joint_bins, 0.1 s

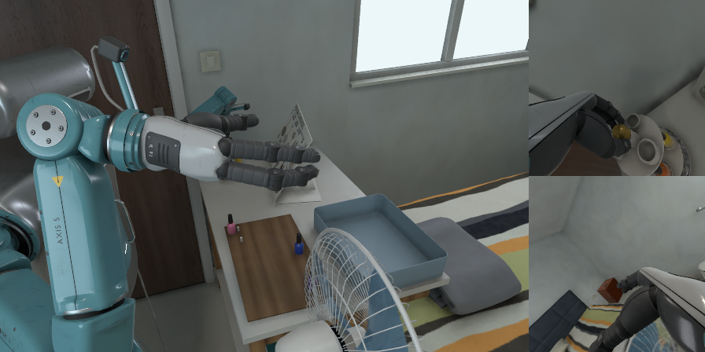R joints 85 39 -14 121 31 -108 116, 521 -299 641, 86 48 -18, 48 -87 -6, 96, tips 15 -12 123, 21 106 124, 4 106 125. L joints 39 54 19 59 -6 -96 63, 349 780 195, -1 3 -100, 36 -93 -3, 26, tips 15 -27 124, 24 -68 125, 7 -67 125. Torso joints 318. Base. Camera 507 -663 805, 0 87 -50, 100 -3 -5

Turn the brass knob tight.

128 128 128 128 128 128 128 255 128 128 128 128 128 128 128 128 128 150 126 117 104 115 127 146 53 128 128 128 128 129 128 128 128 128 128 128 128 128
